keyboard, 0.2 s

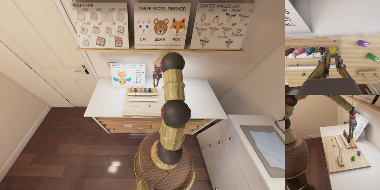R 149 783 733, 0 100 -1, 100 0 -2, 15. Base. Camera 1812, 0 80 60, 100 0 0

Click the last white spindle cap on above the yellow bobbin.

> a1 f2 x15
